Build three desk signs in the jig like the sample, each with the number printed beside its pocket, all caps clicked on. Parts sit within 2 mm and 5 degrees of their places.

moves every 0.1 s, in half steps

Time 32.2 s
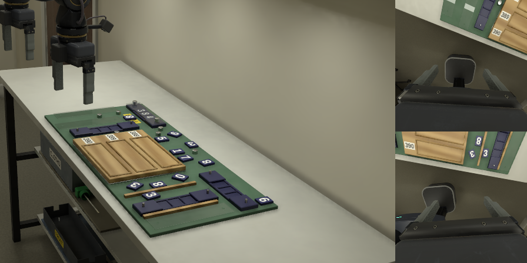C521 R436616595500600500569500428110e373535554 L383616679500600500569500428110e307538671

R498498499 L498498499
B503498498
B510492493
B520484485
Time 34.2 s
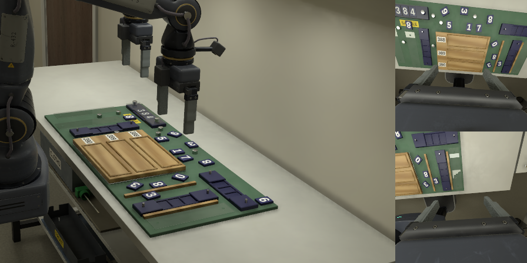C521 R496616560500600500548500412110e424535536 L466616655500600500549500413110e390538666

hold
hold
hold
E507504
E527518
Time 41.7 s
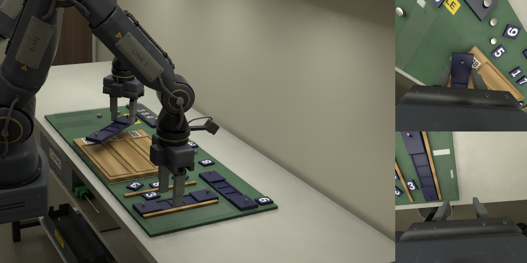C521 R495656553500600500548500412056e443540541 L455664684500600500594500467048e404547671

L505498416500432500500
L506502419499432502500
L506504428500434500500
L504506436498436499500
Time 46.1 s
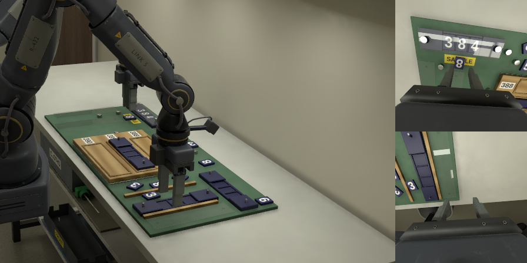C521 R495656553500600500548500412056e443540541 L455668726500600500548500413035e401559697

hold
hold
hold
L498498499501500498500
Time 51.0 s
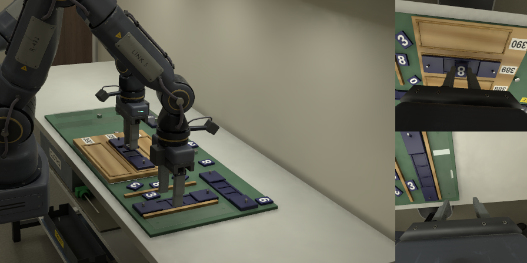C521 R495656553500600500548500412056e443540541 L464667647500600500451500587027e414563687

hold
hold
L498510499
L497518501501500498500
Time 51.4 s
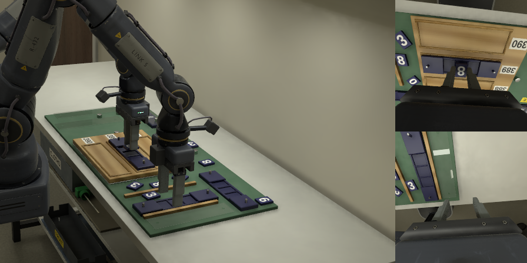C521 R495656553500600500548500412056e443540541 L464668646499600500451500587027e415563687

L499520502
L499514502
L497510501
L498508499
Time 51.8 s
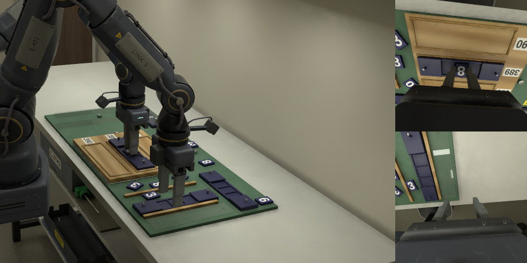C521 R495656553500600500548500412056e443540541 L464671647500600500451500587027e416565686

hold
hold
hold
L497500501498500499510
L497500501500500500509
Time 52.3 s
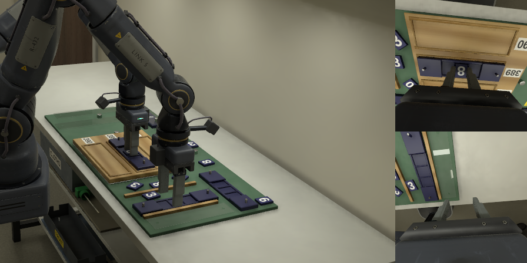C521 R495656553500600500548500412056e443540541 L465671647500600500451500587027e416565686

L497500501500500500500
hold
hold
hold
L497492501
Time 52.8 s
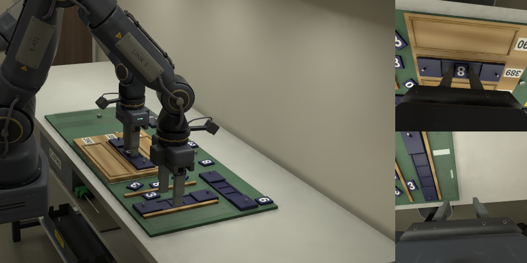C521 R495656553500600500548500412056e443540541 L465671647500600500451500587036e416565686

L497480501
L507470513500496500508
L520468538500490500500
L534474567500482500500
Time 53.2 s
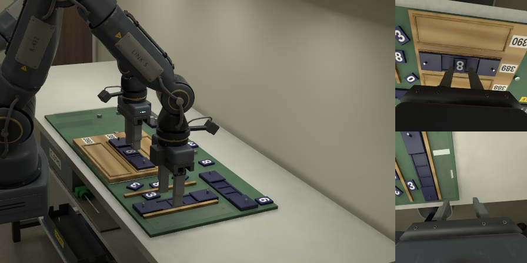C521 R495656553500600500548500412056e443540541 L466667650500600500449500586036e414563688

L545484587500476500500
L553492598500474500500
L556498604500474500500
L555502604500474500500
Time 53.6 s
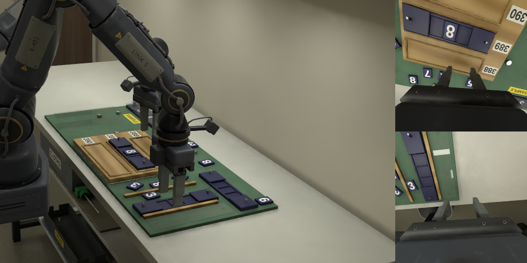C521 R495656553500600500548500412056e443540541 L477664669500600500434500575044e413567693

L553504603501474498500
L552506600501472498500
L547510588500474500500
L538512571500476500500
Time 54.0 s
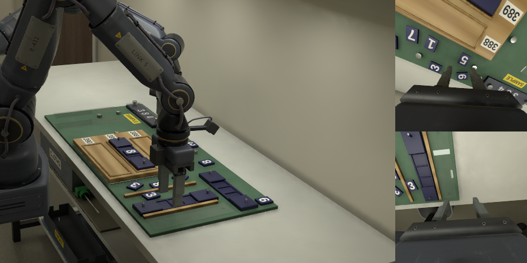C521 R495656553500600500548500412056e443540541 L488666689499600499421500561044e417576697

L526514551501478498500
L514510528501484498500
L505504512
hold
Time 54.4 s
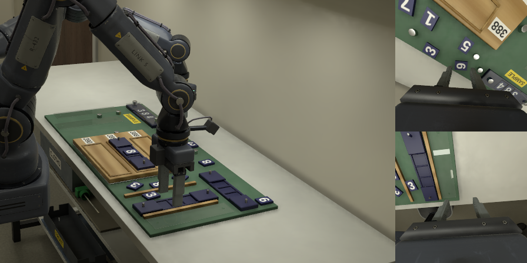C521 R495656553500600500548500412056e443540540 L492668697500600499415500552044e419581698

hold
L499514502
L499528502
L497534501e508524507
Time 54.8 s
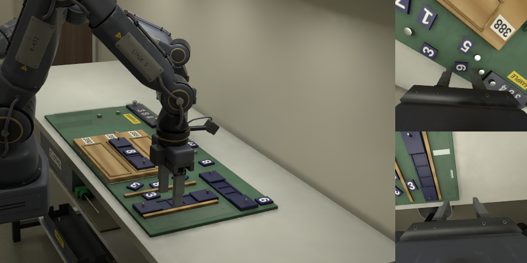C521 R495656553500600500548500412056e443540541 L492672697500600500415500552044e420582698

L497526501501498498500e505520507
L497520501
L498512499
hold
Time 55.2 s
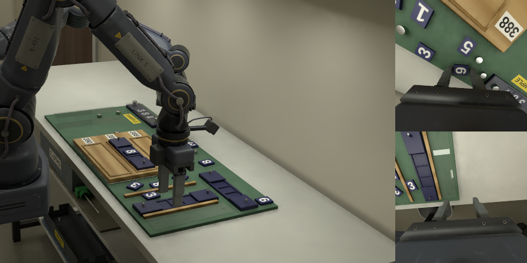C521 R495656553500600500548500412056e443540540 L492676697500600500414500551044e420585699

hold
hold
L500498500500500500460
L500498500500500500460
L498500499500500500460
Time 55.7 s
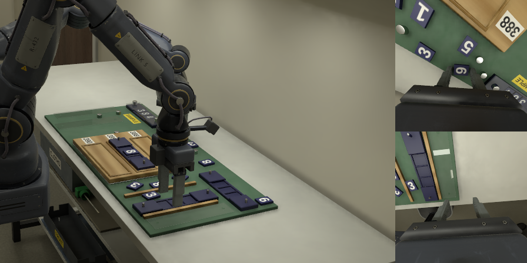C521 R495656553500600500548500412056e443540540 L493676697500600500414500551044e421585699

hold
L497498501500500500460
L497498501500500500490
L498498499500500500490
L498498499500500500490
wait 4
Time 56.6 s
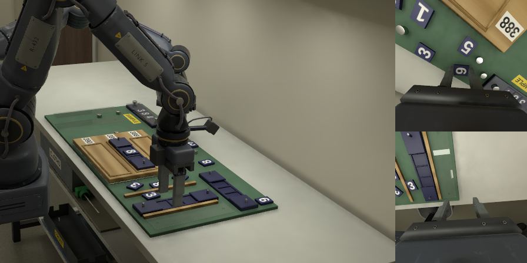C521 R495656553500600500548500412056e443540540 L492676697500600500414500551035e421585699

L497488501
L497474498500498500500
L492458482500488500500
L484450463500476500500
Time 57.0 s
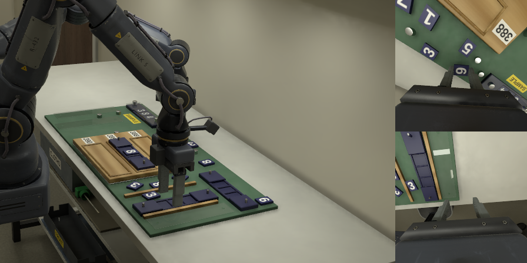C521 R495656553500600500548500412056e443540540 L492670694500600500412500547035e420582698

L471452436500464500500
L462464415500458500500
L456476402500454500500
L455484400500454500500
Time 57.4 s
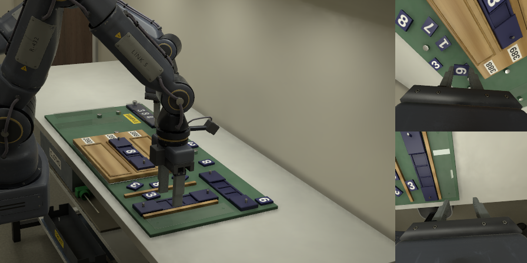C521 R495656553500600500548500412056e443540540 L484664677501600501402500518035e416570692

L454490397499452502500
L455496400499454502500
L455500400500454500500
L457504401498454499500
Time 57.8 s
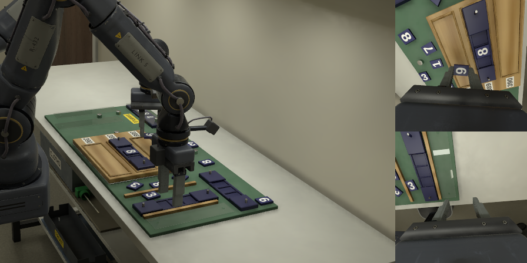C521 R495656553500600500548500412056e443540541 L476663656500600501401500486035e415561682

L458506406498454499500
L463510418500454500500
L473510442500458500500
L483512461500466500500
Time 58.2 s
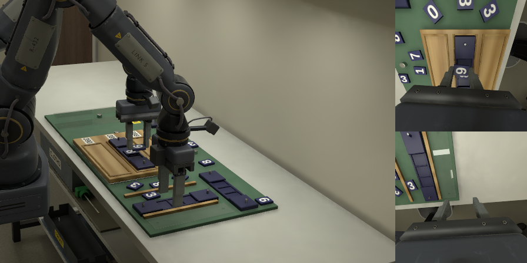C521 R495656553500600500548500412056e443540541 L469666641500600501410501456035e416557672

L490508481497480501500
L495502493
hold
L497498501
L497500501
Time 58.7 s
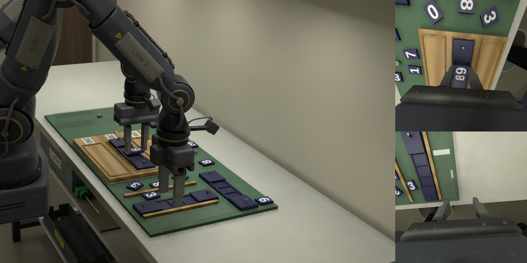C521 R495656553500600500548500412056e443540541 L469666640500600500413500451035e417557670

L497508501
L497518501
L497520501
L497516501503500499500
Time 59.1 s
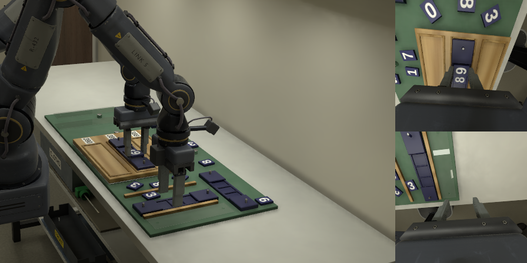C521 R495656553500600500548500412056e443540541 L468670639500600500413500451035e419558670

L499510502
L498506499
hold
L497500501
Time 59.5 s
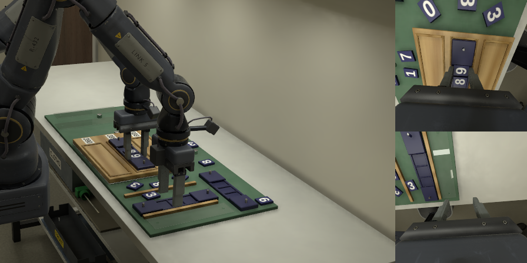C521 R495656553500600500548500412056e443540541 L469671639500600501413500451035e419559669

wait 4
L496500503
hold
hold
hold
L497500501500500500510
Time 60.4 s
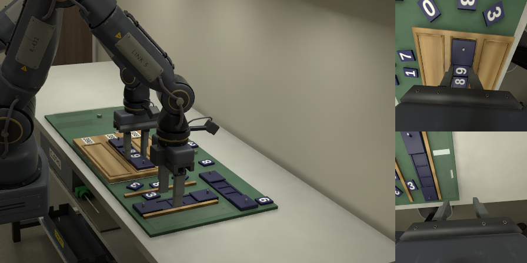C521 R495656553500600500548500412056e443540541 L468671640500600501413500451035e419559669

L497500501500500500509
hold
hold
L497498501
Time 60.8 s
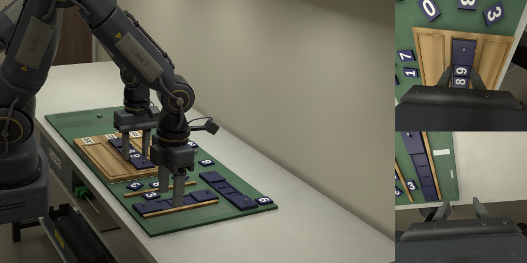C521 R495656553500600500548500412056e443540541 L468671640500600500413500451044e419559669

L497488501
L497476496
L500470479500490500500
L503472458500480500500
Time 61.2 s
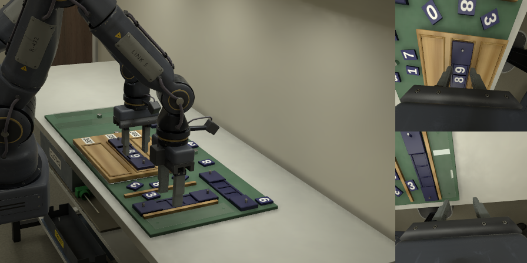C521 R495656553500600500548500412056e443540541 L469667637500600501415500447044e418557668

L505480437500472500500
L507490422498466499500
L506498414498464499500
L506502414500464500500
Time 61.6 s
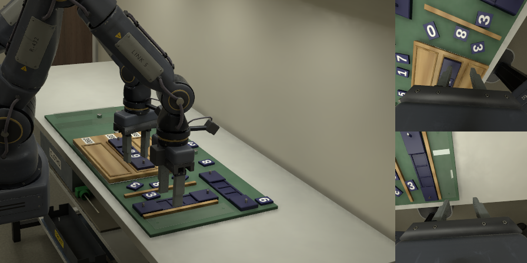C521 R495656553500600500548500412056e443540541 L470665621500600500430500429044e420557657

L504506422500464500500
L505510429500466500500
L504512447498468499500
L501510469498474499500
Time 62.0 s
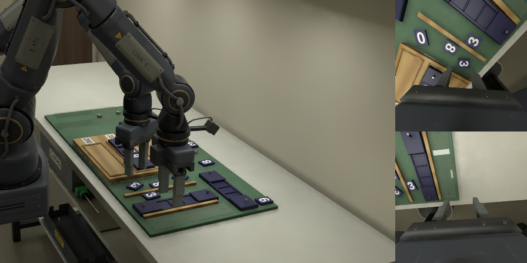C521 R495656553500600500548500412056e443540541 L472668608500600500449500414044e423559645

L499506486498484499500
L497502496
hold
hold
L497514501501502498500
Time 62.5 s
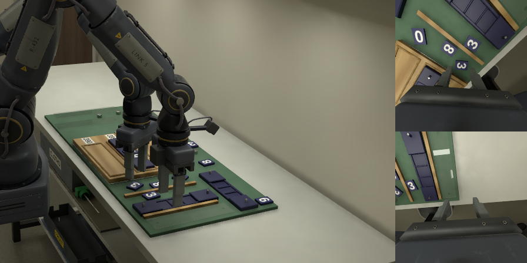C521 R495656553500600500548500412056e443540541 L472668607500600500453499412044e423560643

L496528500
L496534500
L498528499
L498520499
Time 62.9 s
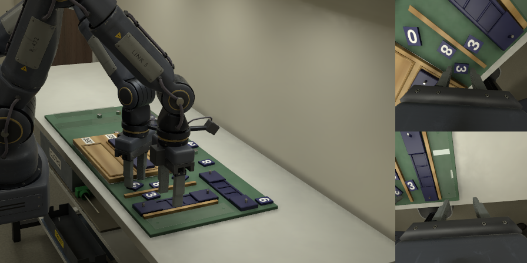C521 R495656553500600500548500412056e443540541 L471675606500600500452500412044e425563641

L497510501
L497504501
hold
hold
